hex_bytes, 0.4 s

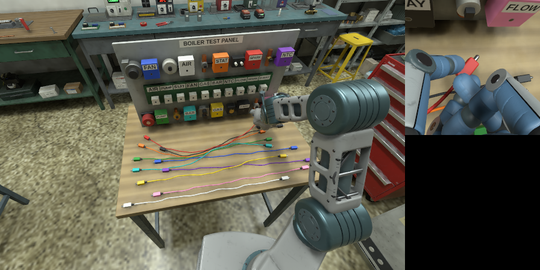R 287 629 634, 17 75 63, 82 25 -52, 0, tips 0 -26 159, -23 0 98, 0 -15 134, 0 0 150. Base. Head 9 50. Camera 698, 0 76 65, 100 0 0

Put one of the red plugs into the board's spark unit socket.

8CF776623A1D70A560FFF800800800800800800800800800800800800800800800800800
